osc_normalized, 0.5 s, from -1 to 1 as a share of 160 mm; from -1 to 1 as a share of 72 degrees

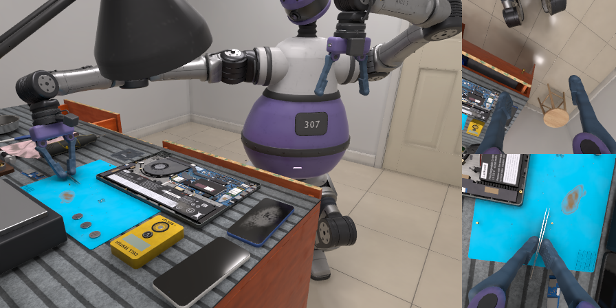R 420 -719 777, 26 22 -94, 65 -76 0, 4. L 443 -45 968, 0 0 -100, 0 100 0, 100. Camera 1191 -418 1126, -92 13 -38, 13 99 1

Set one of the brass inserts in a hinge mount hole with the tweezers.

[-0.007, -0.016, 0.044, -0.009, 0.013, 0.000, 0.86, 0.000, 0.000, 0.000, 0.000, 0.000, 0.000, -1.00]
